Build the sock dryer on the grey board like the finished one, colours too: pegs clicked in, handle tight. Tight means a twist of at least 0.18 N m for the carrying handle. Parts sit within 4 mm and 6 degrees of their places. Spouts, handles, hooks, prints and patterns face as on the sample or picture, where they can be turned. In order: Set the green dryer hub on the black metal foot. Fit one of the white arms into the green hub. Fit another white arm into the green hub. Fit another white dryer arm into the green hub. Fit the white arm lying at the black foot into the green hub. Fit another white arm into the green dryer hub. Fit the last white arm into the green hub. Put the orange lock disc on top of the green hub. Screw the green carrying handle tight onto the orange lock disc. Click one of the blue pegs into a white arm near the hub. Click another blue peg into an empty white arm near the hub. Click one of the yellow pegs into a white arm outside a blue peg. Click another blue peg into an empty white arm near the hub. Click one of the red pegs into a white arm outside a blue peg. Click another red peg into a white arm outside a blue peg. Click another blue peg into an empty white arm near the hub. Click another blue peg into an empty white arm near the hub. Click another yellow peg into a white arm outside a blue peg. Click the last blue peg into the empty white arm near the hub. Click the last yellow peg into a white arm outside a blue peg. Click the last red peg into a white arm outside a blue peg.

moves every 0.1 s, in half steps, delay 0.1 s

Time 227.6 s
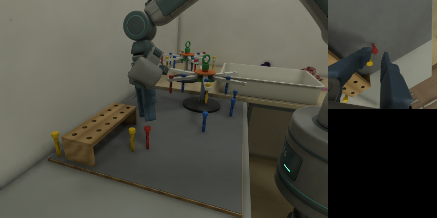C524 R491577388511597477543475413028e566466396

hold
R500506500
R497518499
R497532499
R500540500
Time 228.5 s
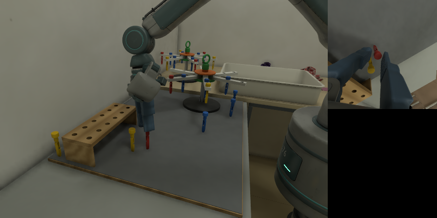C524 R490586388511597477543475413028e562471396

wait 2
R502496499500500500480
hold
R503498501
hold
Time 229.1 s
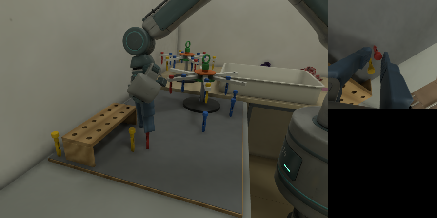C524 R490586388511597477543475413021e563471396

hold
hold
hold
hold
R507478505
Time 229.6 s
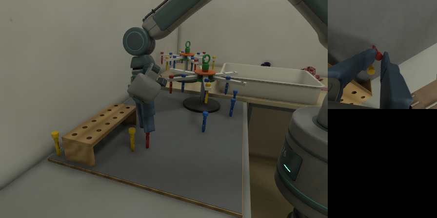C524 R490586388511597477543475413017e562471396

R516458512500498500500
R536448525500496500500
R555450539500492500500
R572448553499490498500
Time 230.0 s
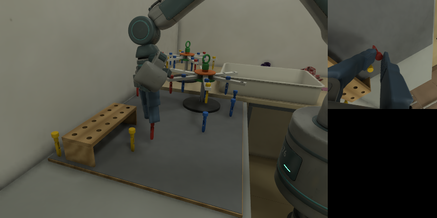C524 R497577393511597478546475415017e570463398

R584446560499488498500
R588448564499488498500
R588448564499488498500
R588448564498486497500
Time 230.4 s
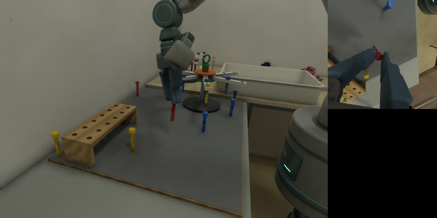C524 R516566407513597477553474419017e585452403

R588446564500486496500
R588446564501488497500
R587448563501488497500
R590450563500486496500
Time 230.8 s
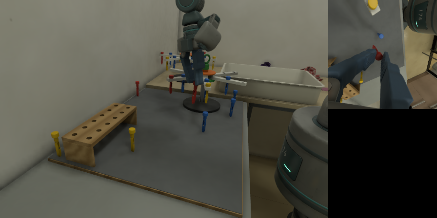C524 R534555420516596478560473425017e600444405

R591450565500486496500
R592456567501488497500
R592464567501488497500
R593474568500486496500
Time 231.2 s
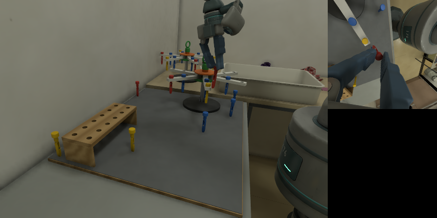C524 R554546435519596479566472431017e614439405

R594480570500486496500
R596484569501486497500
R594486566501486497500
R582492557501488497500
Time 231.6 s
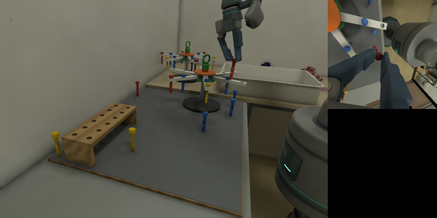C524 R574543450522596480573470438017e622437406

R565496548501490497500
R544508532501492497500
R526516517
R513512506
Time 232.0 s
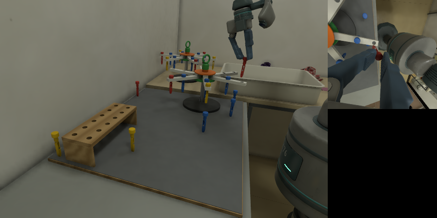C524 R584544458524595481576469442017e624437408

R504502502502498499500
hold
hold
hold
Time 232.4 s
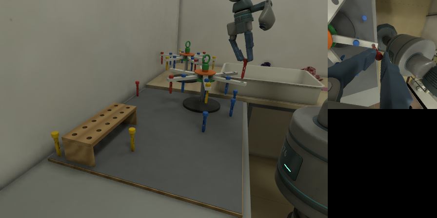C524 R585545458525595482576469443017e624437408

hold
R501498495
hold
R500496496
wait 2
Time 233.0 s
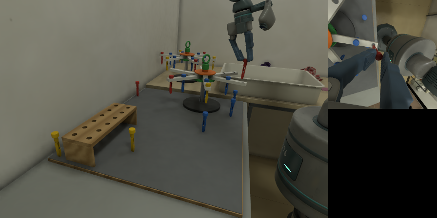C524 R584545458524595482576469443017e624437408

hold
R503502498499498498500
R505506497499498494500
R502512496500498496500
R501518497
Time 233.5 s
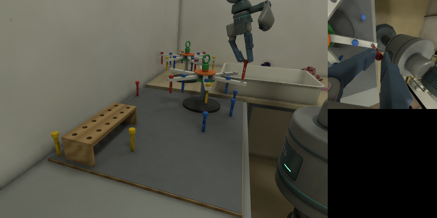C524 R585547458527594481576467444017e622438409

R503524498
R503530498
R502536496
R501540497
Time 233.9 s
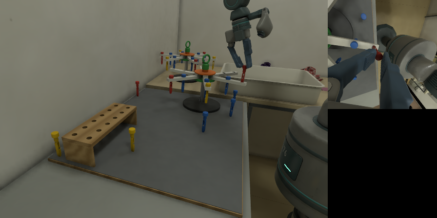C524 R585554457527594481576467444017e620439412

R502540499
R502538499
R502534496
R501530497
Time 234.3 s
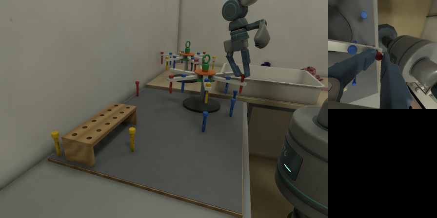C524 R585562458527594481576467444017e616441416

R501526497
R502520499
R502516496
R502520496
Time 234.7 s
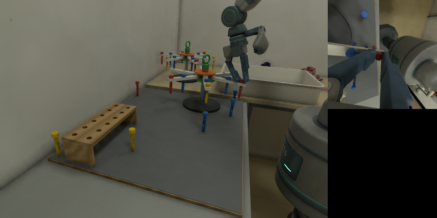C524 R585566458527595482576468444017e615441418

hold
R502514496
R502500496
R502486496
R502486496
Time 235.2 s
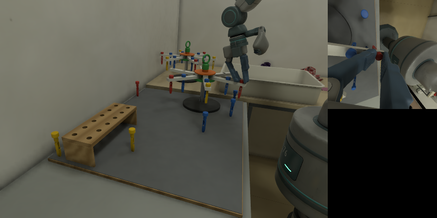C524 R585566458527594481576467444017e615441417

hold
R503492498
hold
R502498496
hold
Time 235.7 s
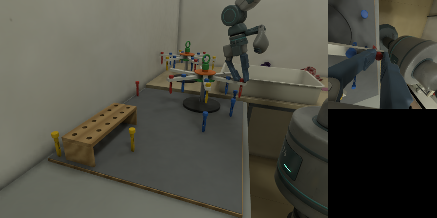C524 R585565458527594481576467444017e615441417

hold
hold
R501498497
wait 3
R502496499500500500511
hold
hold
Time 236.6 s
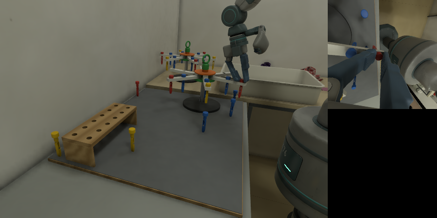C524 R585566458527594481576467444019e615441417

hold
hold
R501488497
R504466495
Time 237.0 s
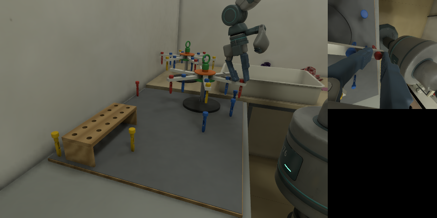C524 R585564458527594481576467444028e616441417

R491458484502498503500
R468470472506494510500
R463492473507494512500
R477512481504496507500
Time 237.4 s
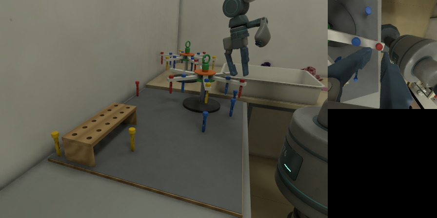C524 R579559453522596486580474445028e619439410

R491516492
R498508497
hold
hold
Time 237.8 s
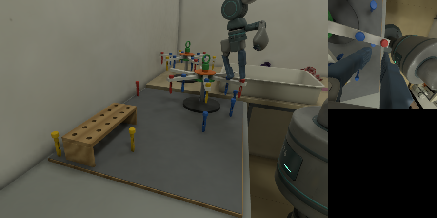C524 R578561453521597486580474446028e618439411

R502504499501500502500
R500532500
R499558498
R499558498
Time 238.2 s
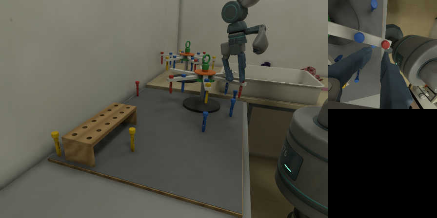C524 R578568453521597486580475446028e614441414

R502544499
R503542498
R502546496
R501546497
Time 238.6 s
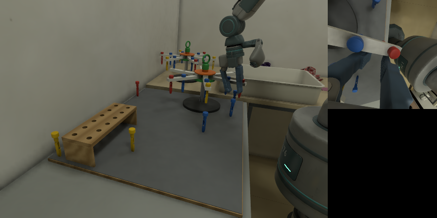C524 R578579453521597486580475446028e609444419

R502540499
R502528499
R499516498
R499508498
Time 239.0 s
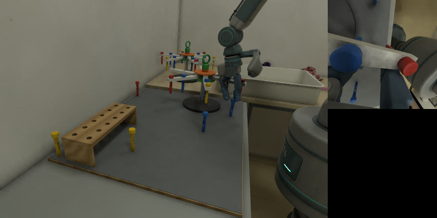C524 R578586453521597486580475446028e605447423

hold
hold
hold
R501496497500500500480
hold
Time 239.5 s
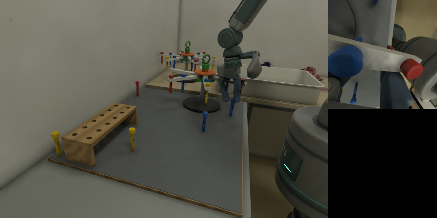C524 R577586453521597486580475446028e605447423

R502498499
hold
hold
hold
R504492491
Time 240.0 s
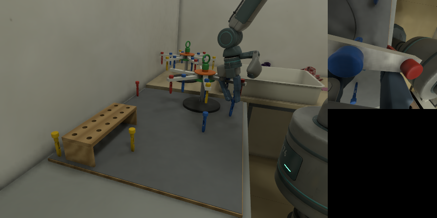C524 R577586453521597486580475446017e605447424

R509486483
R513484471
R518484464
R517468469
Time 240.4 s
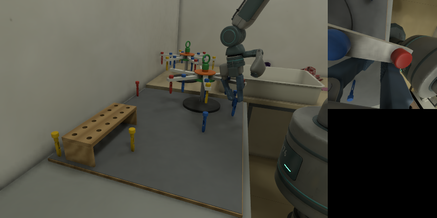C524 R580584448521597487580475446017e608444419

R511444482498502501500
R503424498498506501500
R500412512499510498500
R498400520499514498500
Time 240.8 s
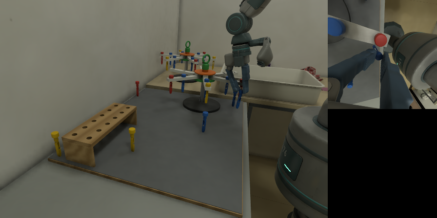C524 R581569447520597485578475443017e617439411

R496392525499518498500
R497390530499520498500
R494394538499524498500
R491416561496538498500
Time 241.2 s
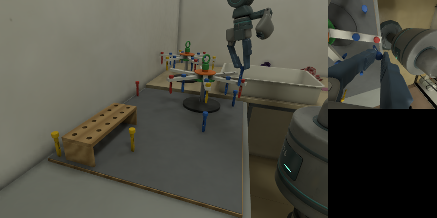C524 R580546454518597482568475432017e625436406

R487444584496554498500
R483476598495562496500
R481496599496564498500
R484506592497560499500
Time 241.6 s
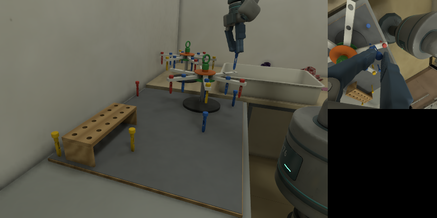C524 R576538474510596472533470410017e620441419

R487508581500552500500
R488512567500544500500
R490516554500536500500
R494522538500524500500
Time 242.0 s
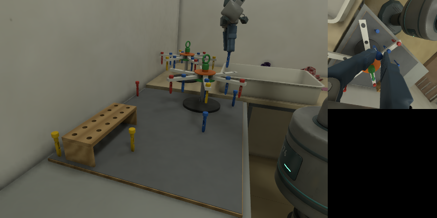C524 R573541489500595469501469405017e617446432

R498524520500514500500
R500514504
R502504499
hold
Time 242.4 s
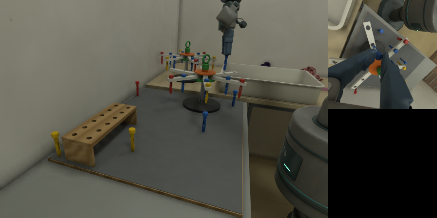C524 R573545492498595469495469405017e616448435

hold
R503496498500488500500
R503496498500474500500
R503496498500462500500
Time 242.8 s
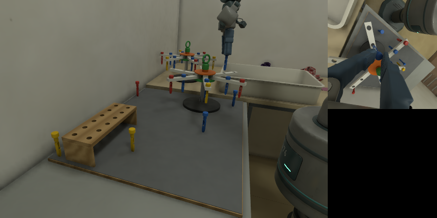C524 R573545492501595469504469405017e615449435

R506498499500452500500
R507498500502442499500
R507496500502436499500
R507496500500432500500
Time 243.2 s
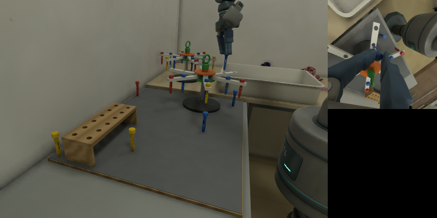C524 R574545493514595472542469415017e612450435

R508496502500432500500
R508496502502434499500
R507496500503436501500
R505496501501444502500
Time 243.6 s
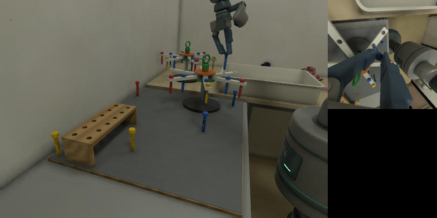C524 R575544494525595483578470446017e610449432

R504496502500454500500
R503496501502464499500
R503498498502474499500
R503496498
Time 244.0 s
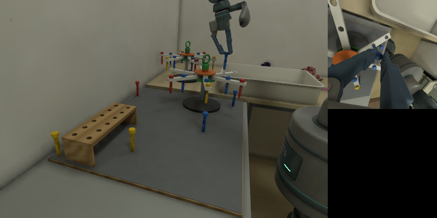C524 R575544494529595491590469470017e610448430

hold
R502498499501500502500
hold
hold
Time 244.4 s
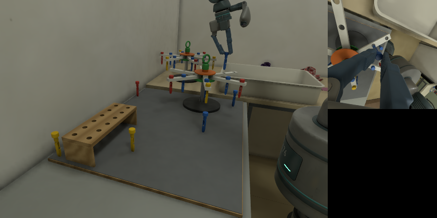C524 R576544494529595492591470471017e610447429

R502502496500492500500
R502506496500484500500
R502506496
R502504496
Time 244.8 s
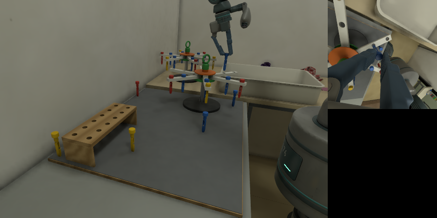C524 R576546494529595494593470478017e610447429

R502508496
R501514497
R501522497
R503528498
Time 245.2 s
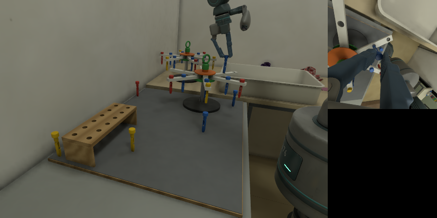C524 R576549494529595494593470478017e610448430

R503536498
R501540497
R501540497
R502536496
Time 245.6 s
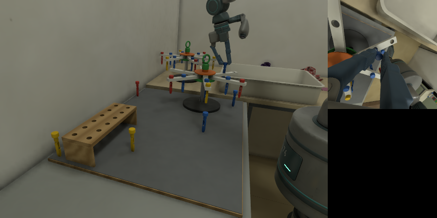C524 R576558494530595494593470478017e607450433

R502534499
R501532497
R501526497
R501516497500498500500
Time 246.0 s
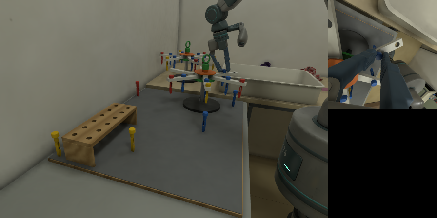C524 R576566494530595494593470478017e605452435

R502514496
R502518496
R502518496
R502516496
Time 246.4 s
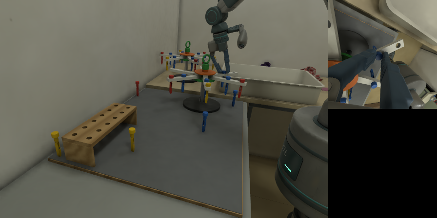C524 R576566494529595494593470478017e605452435

R502504496
R502492496
R502490496
R502490496
hold
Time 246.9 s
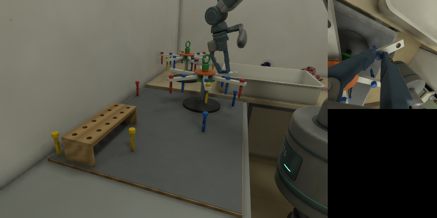C524 R576566494530595494593469478017e605452435

hold
R502496496
hold
hold
hold
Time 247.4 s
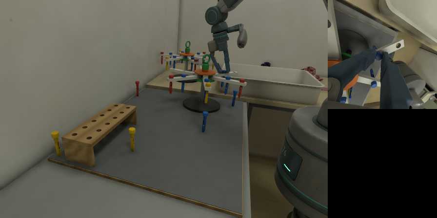C524 R576566494530595494593470478017e606452435

R501498497
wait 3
R502496499500500500511
hold
hold
R501502497
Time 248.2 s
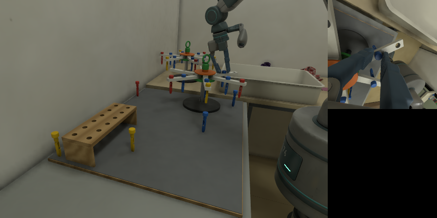C524 R576565494530595494593470478027e606452435

hold
R501486495500502500500
R503464489500506500500
R501458467502520499500
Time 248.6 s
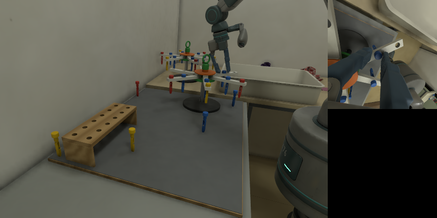C524 R576563494529595493593470477028e607451434

R498470434500542500500
R494486406501560502500
R490496392501572502500
R484500385499578503500
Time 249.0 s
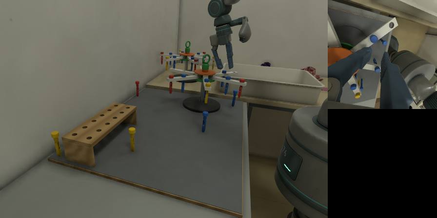C524 R575558479525596485579471447028e611445425

R476500387499580503500
R467500392499580503500
R457502398499580503500
R450504402501582502500
